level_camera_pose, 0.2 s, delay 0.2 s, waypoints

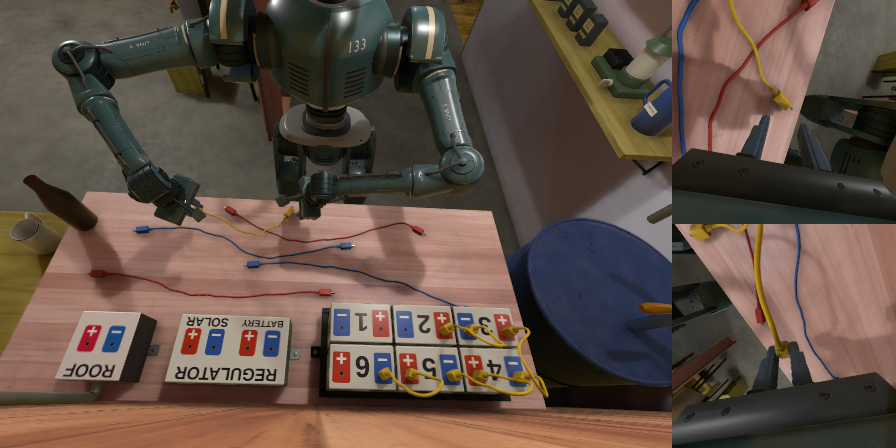R -336 713 436, 5 95 30, -33 30 -89, 17. L -62 763 493, -32 89 32, -7 -35 93, 40. Base. Camera 836, 5 87 49, 100 -6 0
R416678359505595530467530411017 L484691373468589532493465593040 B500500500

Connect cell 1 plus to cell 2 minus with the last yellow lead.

R423671354524594523490526404000 L485691373 B500499500
